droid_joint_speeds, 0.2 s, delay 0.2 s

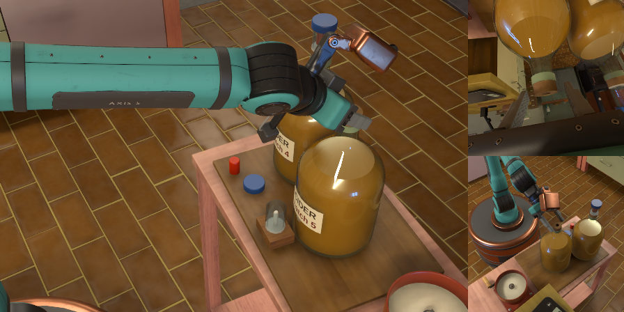R joints 27 -12 113 30 34 -40, 649 -230 321, 76 -7 -64, 9 100 0, 61. Camera 9 -686 975, 46 54 -70, 75 -66 -1

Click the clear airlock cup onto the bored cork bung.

[-0.08, -0.17, 0.16, -0.26, -0.15, 0.42, 0.44]
